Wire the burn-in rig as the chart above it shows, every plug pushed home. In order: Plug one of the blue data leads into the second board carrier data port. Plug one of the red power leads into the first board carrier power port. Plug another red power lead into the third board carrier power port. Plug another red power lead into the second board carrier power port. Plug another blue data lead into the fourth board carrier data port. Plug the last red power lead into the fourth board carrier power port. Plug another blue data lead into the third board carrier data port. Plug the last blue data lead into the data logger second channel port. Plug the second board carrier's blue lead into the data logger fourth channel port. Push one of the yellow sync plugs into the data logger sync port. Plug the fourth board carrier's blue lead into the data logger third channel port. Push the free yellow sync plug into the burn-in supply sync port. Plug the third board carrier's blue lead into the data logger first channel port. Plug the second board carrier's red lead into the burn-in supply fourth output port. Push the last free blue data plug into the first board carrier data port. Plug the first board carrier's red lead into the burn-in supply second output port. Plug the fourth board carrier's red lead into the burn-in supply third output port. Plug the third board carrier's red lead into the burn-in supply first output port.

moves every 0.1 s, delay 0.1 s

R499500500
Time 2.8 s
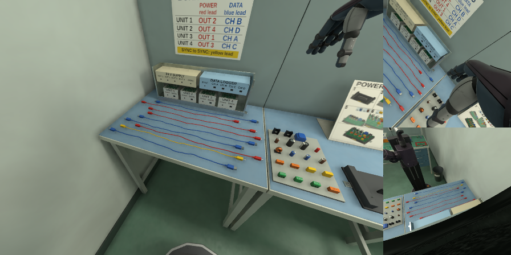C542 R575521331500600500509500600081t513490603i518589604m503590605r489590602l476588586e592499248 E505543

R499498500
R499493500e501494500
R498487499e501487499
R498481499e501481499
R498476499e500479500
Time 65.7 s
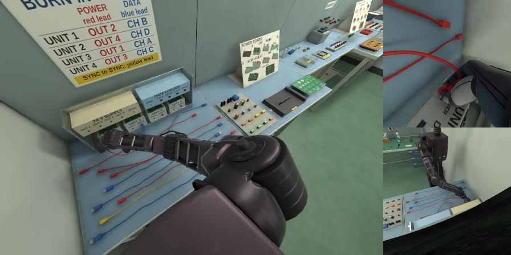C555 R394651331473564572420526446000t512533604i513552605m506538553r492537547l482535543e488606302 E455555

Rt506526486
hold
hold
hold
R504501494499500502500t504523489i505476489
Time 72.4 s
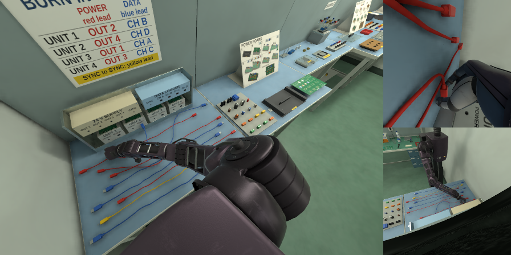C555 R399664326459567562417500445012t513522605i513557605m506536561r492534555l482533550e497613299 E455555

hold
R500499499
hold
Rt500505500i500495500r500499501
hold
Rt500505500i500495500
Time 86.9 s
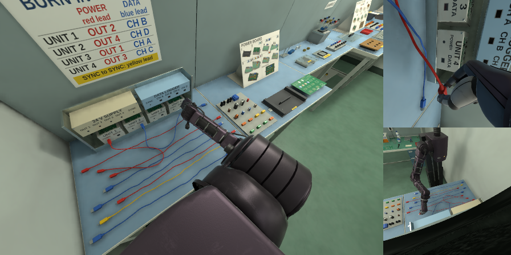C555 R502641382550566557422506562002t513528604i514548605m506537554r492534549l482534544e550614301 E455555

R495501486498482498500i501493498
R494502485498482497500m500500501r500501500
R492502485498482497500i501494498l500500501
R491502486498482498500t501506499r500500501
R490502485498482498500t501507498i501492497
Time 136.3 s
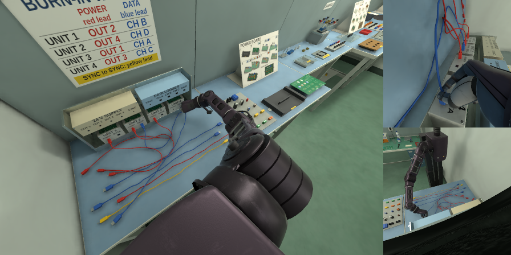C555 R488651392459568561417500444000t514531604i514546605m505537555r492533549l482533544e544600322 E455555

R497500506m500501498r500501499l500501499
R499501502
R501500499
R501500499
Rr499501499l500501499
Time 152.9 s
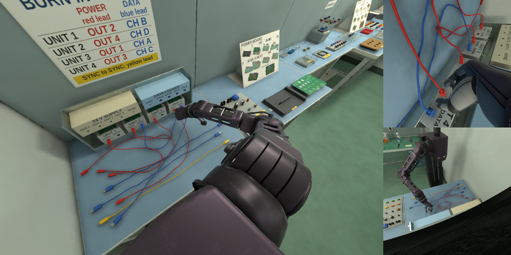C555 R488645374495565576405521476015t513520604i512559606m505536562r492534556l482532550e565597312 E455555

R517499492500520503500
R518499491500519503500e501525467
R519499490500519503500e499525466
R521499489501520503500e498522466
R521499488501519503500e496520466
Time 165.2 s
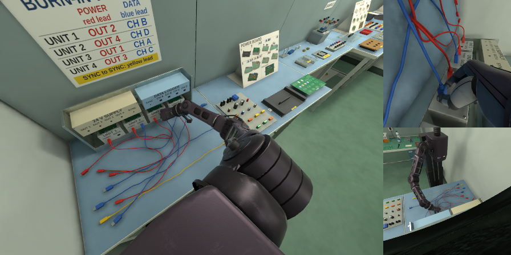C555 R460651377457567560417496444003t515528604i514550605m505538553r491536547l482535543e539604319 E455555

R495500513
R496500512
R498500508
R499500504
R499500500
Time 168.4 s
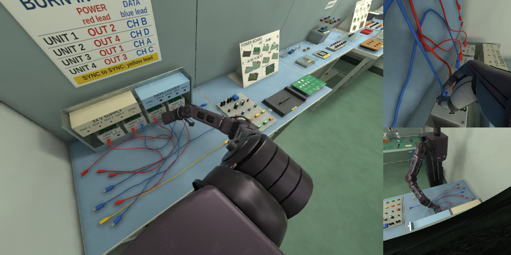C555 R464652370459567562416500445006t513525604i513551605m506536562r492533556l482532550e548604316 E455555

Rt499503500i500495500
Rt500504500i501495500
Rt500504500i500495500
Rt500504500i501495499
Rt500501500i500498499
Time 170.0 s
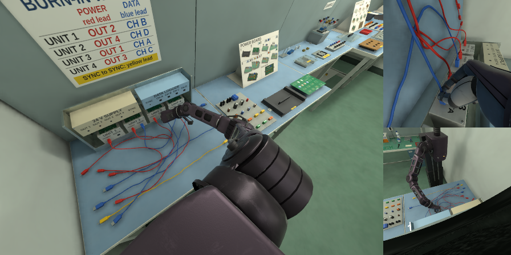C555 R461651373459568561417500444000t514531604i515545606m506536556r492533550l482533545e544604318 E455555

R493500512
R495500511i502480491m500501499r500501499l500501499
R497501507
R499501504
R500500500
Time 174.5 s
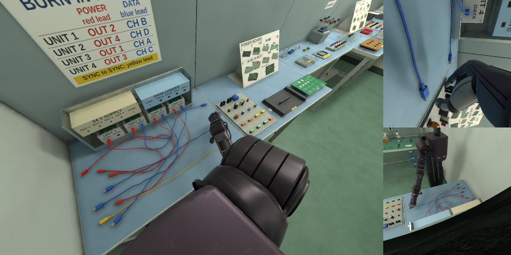C555 R542655369560567544441500581015t513520604i513559605m506537562r492534555l482533550e549624268 E455555

R498500500
hold
R499501499
R501508500500502500500e501500502
R503515501500504500500e501500504
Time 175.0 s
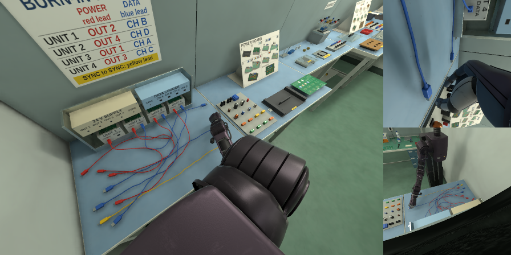C555 R542656369560567544441500581015t513520604i513559605m506537562r492534555l482533550e550625269 E455555

R503516502501504499500e498501503
R501514501e495501501
R500511499
R499508499
hold
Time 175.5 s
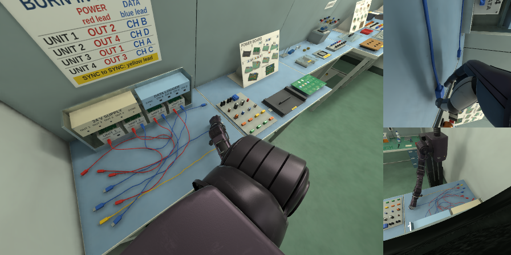C555 R544663370562566541445500583015t513520604i513559605m506537562r492534555l482533550e548625269 E455555

hold
hold
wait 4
Rt500504500i500495500
hold
Rt500504500i500495500
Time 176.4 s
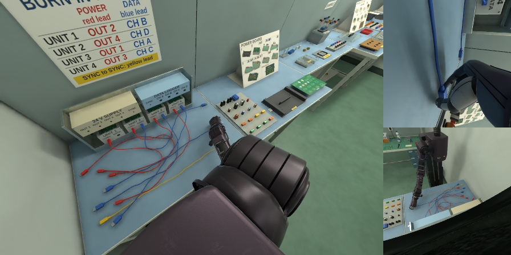C555 R543664370562566541445500583013t513522604i513557605m506537562r492534555l482533550e548625269 E455555

Rt500504500i500495500
Ri500495500
Rt500503500i501495500
Rt500501500i500498500
Rt500506498i501493497m500500499r500500499l500500499
Rt501512496i502488495m500500497r500500497l500500498
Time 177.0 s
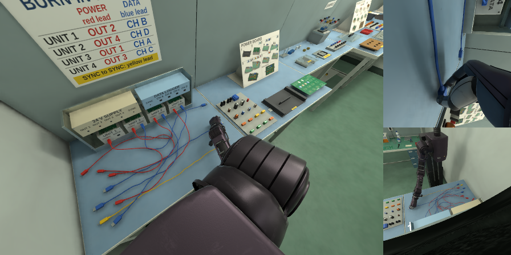C555 R543664370562566541445500583006t513525605i513551606m506537562r492534555l482533550e548625269 E455555

Rt502515495i503485494
R499497500i502487495m500500497l501500498
R498493499m500500497r500500498l501500498
R496486498r500500498
R493477498m500500497r500500498l500500498
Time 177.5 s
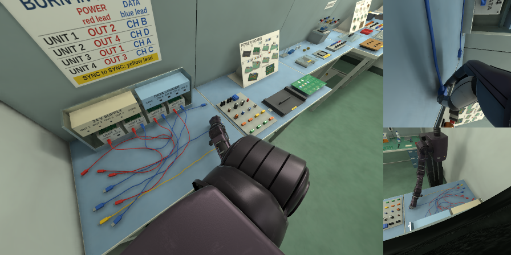C555 R543662369562566541445500583004t513526604i513550605m506537558r492534552l483533547e548625269 E455555

R484469500500497500500
R471464504499492500500m500500497r500500498l500500498
R463464508499488500500
R459465509500485500500
R460469507500483500500m500501498r499501498l500501499
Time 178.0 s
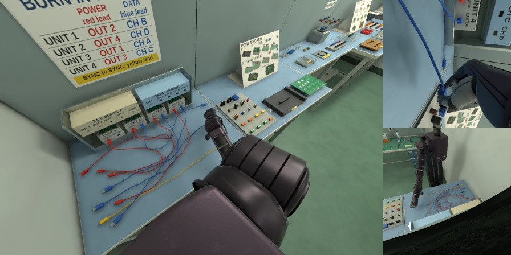C555 R530645372556567549434500575004t513526604i513550605m506537555r492534549l483533545e551623276 E455555

R464474505499482500500
R469478503499481501500
R472481502500480501500
R475483501500480501500r500501499l500501499
R477486500500481500500
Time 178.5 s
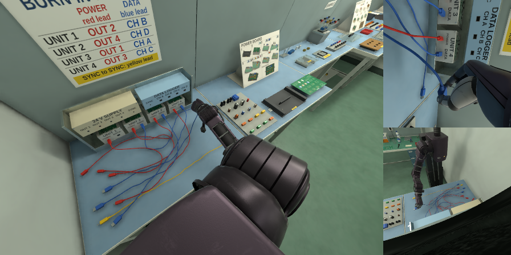C555 R513633375539567563414500552005t513526604i513550605m506538553r491534548l482534544e556619286 E455555

R479487500499481500500
R479488499499480500500
R481489499499480501500
R481491499499481501500
R482491498500481500500
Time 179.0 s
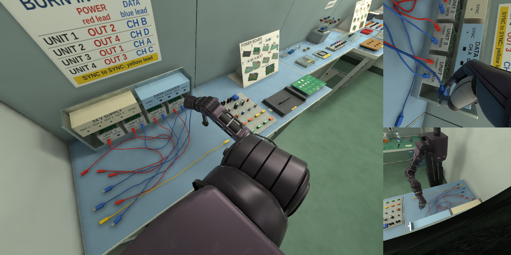C555 R501626375514568572402501518005t513526604i513550605m506538553r492535547l482535543e565609297 E455555

R482492497500481500500e511477520
R483493497499480500500e510476520
R483494497499480500500e508474521
R484496496499480500500
R485496496499481501500
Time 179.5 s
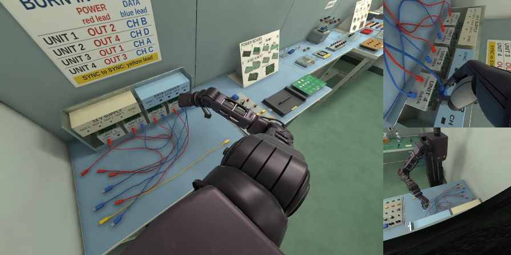C555 R490622373485569571402501479005t513526604i513550605m506538553r492535547l482535543e571593310 E455555

R484497497499481501500
R482498500499480500500
R481501505500483500500
R480504513500488500500
R482506516500493500500
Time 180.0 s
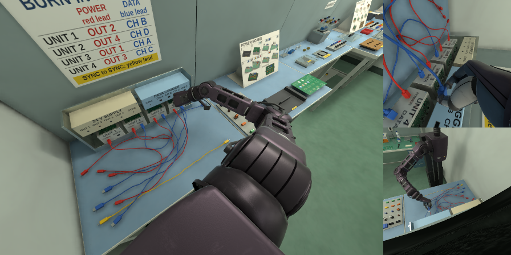C555 R482622374464569563413501450005t513526604i513550605m506538553r492535547l482535543e567589317 E455555

R487505513
R492503507
R497501502
hold
hold
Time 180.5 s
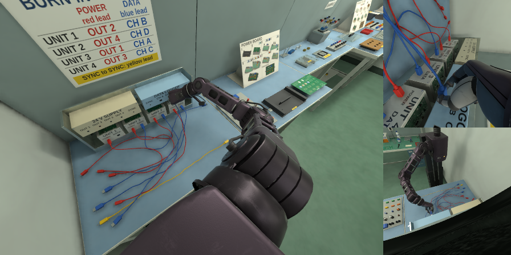C555 R476624380461569560417500445005t513526604i513550605m506538553r492535547l482535543e557593321 E455555

hold
hold
R498498500
R497498501
R497498502
R498499502
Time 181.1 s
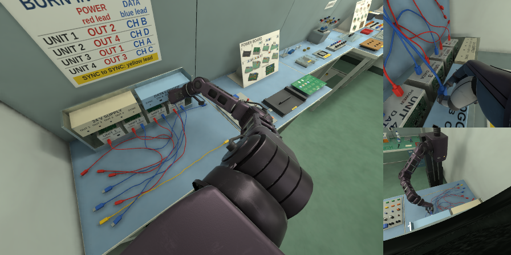C555 R475624380461569560416501445005t513526604i513550605m506538553r492535547l482535543e556593321 E455555

R498499501
R498499501
R497499502
R497500502
R497500502
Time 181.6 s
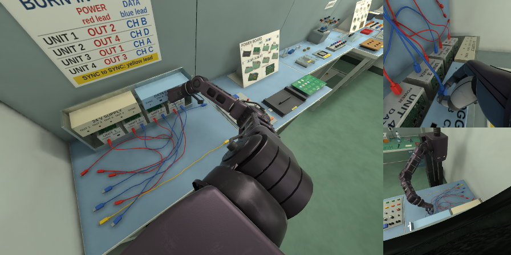C555 R474624382461569560416501445005t514526604i513550605m506538553r492535547l482535543e555593322 E455555

R497500503
hold
hold
hold
R499499504t500517494i503484494r500501500
R499499506t501526489i505476489
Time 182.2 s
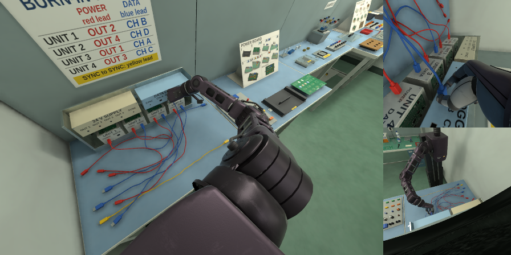C555 R474624383461569560417500445005t514526604i513550605m506538553r492535547l482535543e554593323 E455555

R497499508t501527487i505474487
R496500509
R496500509t502526488i505473486
R495500510
R494501512
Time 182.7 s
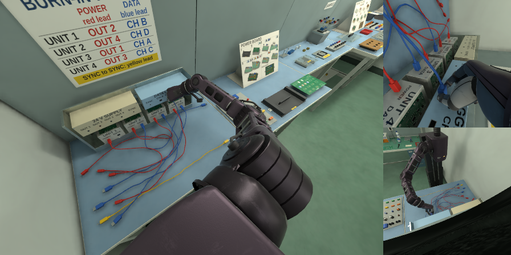C555 R473623385460570560417500445003t515528603i514551605m506538553r492536547l482535543e551593325 E455555

R494502513
R495501513
hold
R499501506
R500501502
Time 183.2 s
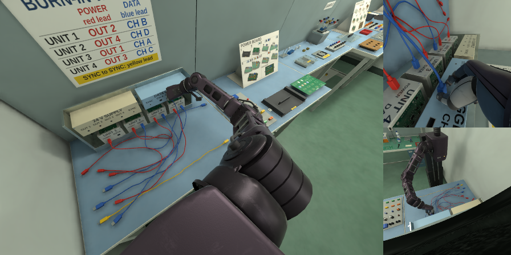C555 R472623387460570559417500444003t516529603i514551605m506538553r492536547l482535543e549593326 E455555

R500501499
R500500496
R499500496
hold
Rt503525488
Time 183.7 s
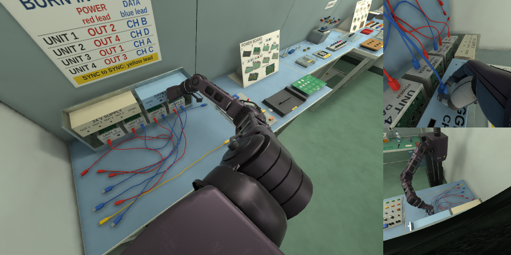C555 R473624384461569560416500445003t514529603i514551605m506538553r492536547l482535543e552593323 E455555

hold
Rt502520492i503478491
R500500497t500507498i501492498
Rt500499500i500501500
Rt500497500i499503500
Rt500496500i499505500
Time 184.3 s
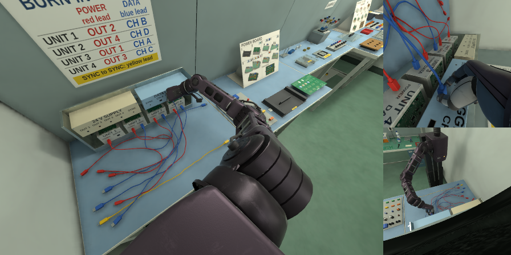C555 R473624384461569560416500445006t514526604i514552606m506538553r492536547l482535543e552593323 E455555

Rt500494500i499507499m500499504r500498502l500500501
Rt499494500m500500505r500497503l500498504
Rt499497501i500503500r500498505l500499503
R500498498i500501500m499500505
R503495494m499499504l501499503
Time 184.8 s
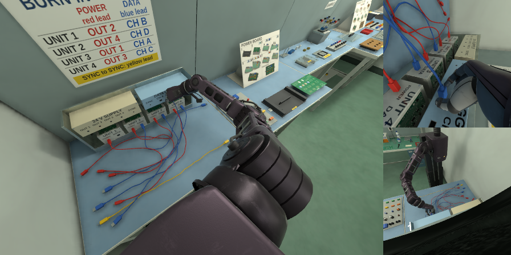C555 R473624384461569560416501445016t513520604i513559605m506538558r492533551l482533546e552593323 E455555

R508493488m499499504r500500502
R516490480500503500500m500500502
R523490473500506500500r500500502l500500502
R527496474500511500500m500500501r500500502
R529505478500515500500
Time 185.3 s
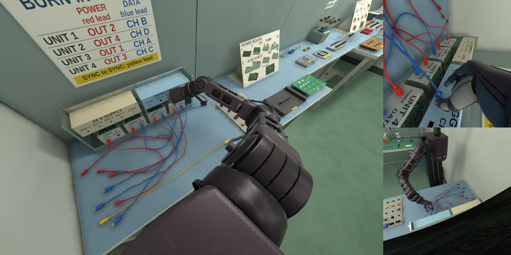C555 R481620375465569563413501451015t513520605i513559605m505537562r492534554l482532549e568587317 E455555

R528509481500517500500e531496475
R527511483500518500500e523510469
R527512486500518500500e515521464
R527513489501518500500
R527513493501519500500
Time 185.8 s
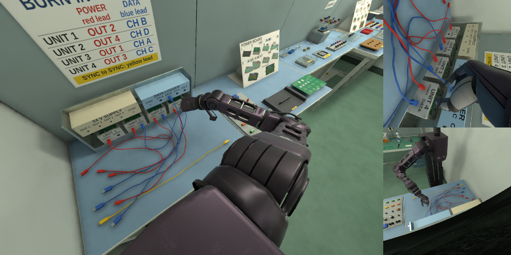C555 R496624367484569570403500477015t513520605i513559605m505536562r492533555l482533550e578590305 E455555

R527514497500519500500
R525516502500518499500
R523518507501518499500
R520518513501518499500
R518517517500518500500
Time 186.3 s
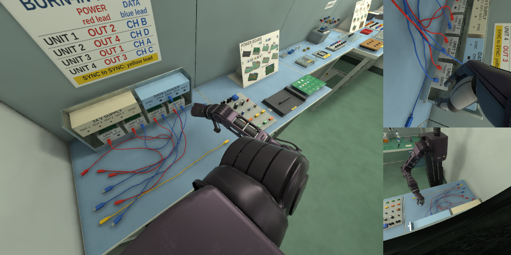C555 R511633367508568573401500511015t513520605i513559605m505536562r492533555l482533550e576605287 E455555

R514516522500518500500
R510515525501518499500
R505514527501519499500
R501512529501519499500
R498511531501518499500
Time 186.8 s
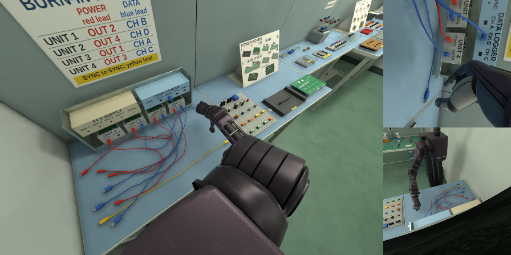C555 R520642381535568565412500547015t513520605i513559605m505536562r492533555l482533550e557618287 E455555

R496510534501518500500
R494509534500518500500
R494509535500518499500
R495511536501517499500
R497513535501516500500
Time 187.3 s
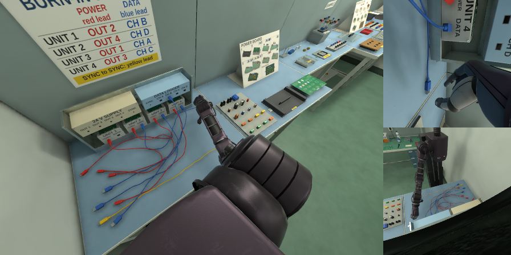C555 R519648399555567550432501574015t513520605i513559605m505536562r492533555l482533550e532619300 E455555

R500515526501510500500
R503516516501504500500
R505510507
hold
R500498500500500500500
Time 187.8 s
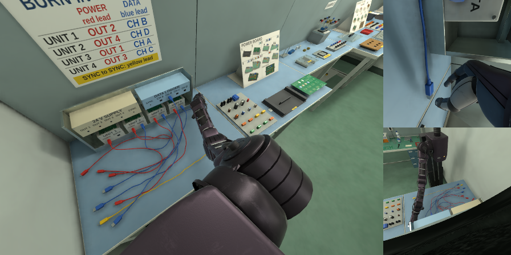C555 R520655408560567543442500582015t513520605i513559605m505536562r492533555l482533550e524615307 E455555

hold
hold
R500500499
hold
R501502500500501499500
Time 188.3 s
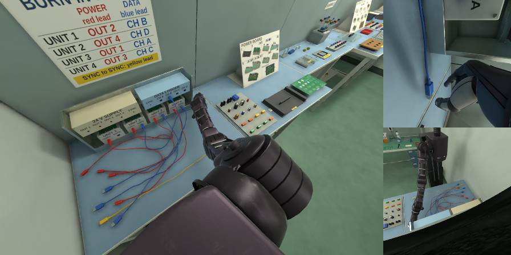C555 R520655408560567543442500582015t513520605i513559605m505536562r492533555l482533550e524615307 E455555

R502506502501502499500
R502509503501503500500
R502511502
R501511501500501500500
R500510500
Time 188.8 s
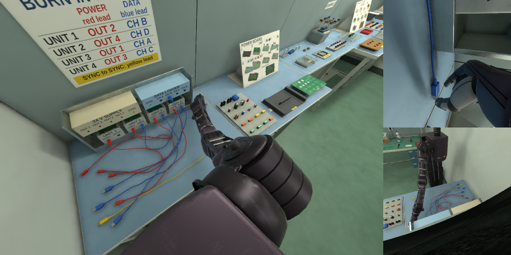C555 R521661410562567541445500584015t513520605i513559605m505536562r492533555l482533550e522613310 E455555

R500509499
R500507499
R500504499
hold
hold
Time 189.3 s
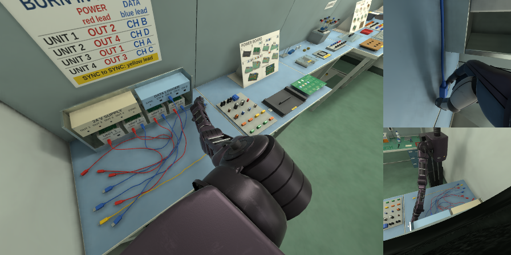C555 R521664410562567541445500584015t513520605i513559605m505536562r492533555l482533550e521612311 E455555

hold
hold
hold
hold
R500499498
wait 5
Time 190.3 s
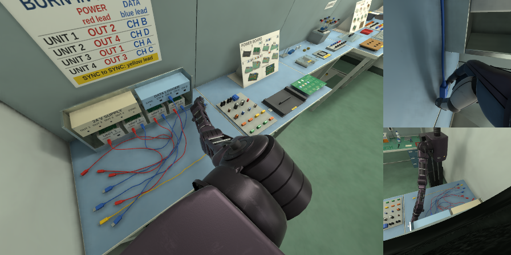C555 R521664410562567541445500584015t513520605i513559605m505536562r492533555l482533550e521612311 E455555

hold
Rt500506499i500497500
hold
Rt500506500i500496501
Ri500496500
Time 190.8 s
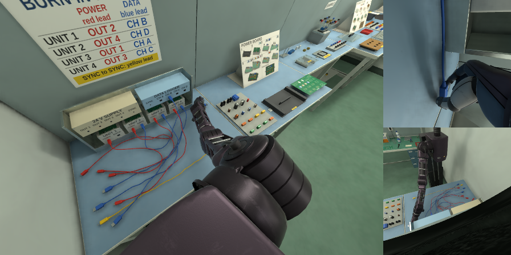C555 R521664410562567541445500584010t513524604i513557605m505536562r492533555l482533550e521612311 E455555

Rt500503500i500496500
Rt500504500i500494500
Rt500505500i500497500
Rt500505499i500495499
R500499499t501510496i501490496m500500498r500501498l500501498
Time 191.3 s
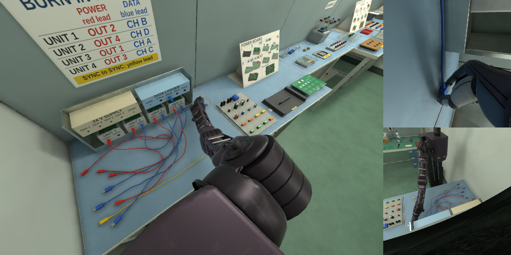C555 R521664410562567541445500584005t513527605i513554606m505536562r492533555l482533550e521612311 E455555

Rt501515494i502485494m500500497r500500497l501500498
R500497499
R499494499t501516494i502486495m500500497r500500498l501500498
R498489498t502516495m500500497r500500498
R496480496r500500498l500500498
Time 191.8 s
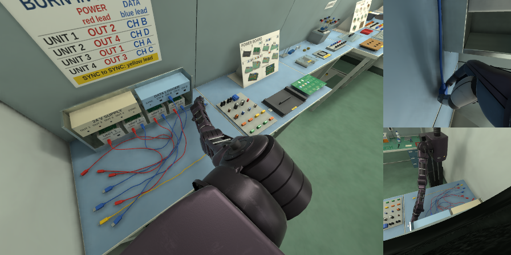C555 R521663410562567541445500584003t512528604i513552605m505537560r492534552l483533548e521612311 E455555

R496472492499497499500
R498465486498491498500m500500497r500500498l500500498
R499461480498485497500
R500463478497482497500
R501466477497481497500m500500498r500501498l500501498
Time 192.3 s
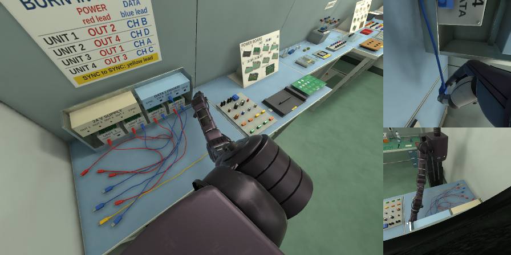C555 R520648405559566547436503576003t512528604i513552605m505537555r492534550l482533545e530617304 E455555

R500469479497481497500e538497494
R499472482497482498500
R498474484498482499500m500501499r499501499l500501499
R497476485498481499500
R496479487498481500500
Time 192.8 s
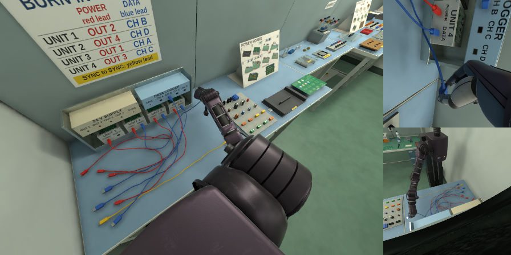C555 R518631394541566563412510547004t512528604i513552605m505537553r492535548l482534543e553613301 E455555

R495481490499481501500
R494483492500482501500
R493484492500481501500
R493486493499481502500e518484506
R493488494499482502500
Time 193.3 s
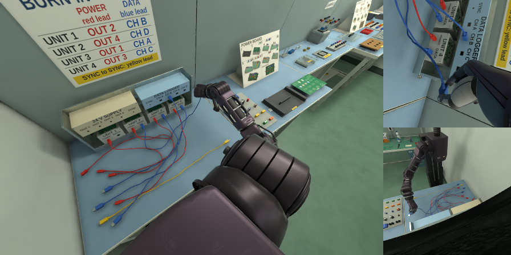C555 R515622390518567571402510516004t512528604i513552605m505538553r491535547l482535543e564606303 E455555

R492491494499482502500
R491493494499481502500
R491495495499481502500
R490498495499482502500
R490501495499481503500
